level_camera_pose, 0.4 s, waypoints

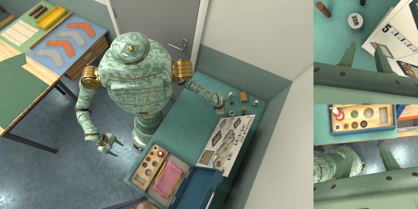R -298 1069 217, 48 85 -23, -43 0 -90, 60. L 408 1164 489, 47 88 -6, -13 0 -99, 42. Base. Camera 1288, -5 90 44, 100 6 0
R425767304548585477457500410060 L602791372547588494487500401042 B500500500

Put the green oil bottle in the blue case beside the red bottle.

L638790389548587509519500402042
